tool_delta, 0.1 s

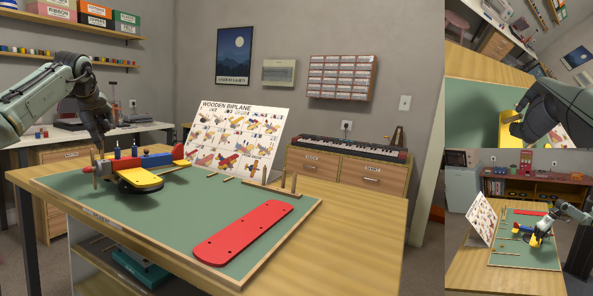R -375 196 870, 19 98 10, -20 -6 98, 13, tips 19 33 148, 21 79 150, 8 52 89, -14 48 79. Base. Camera 332, 1 22 98, 100 -5 0

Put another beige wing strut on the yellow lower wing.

R491501483500500500499t500499500i500500500m500500501r500500500 B500500500
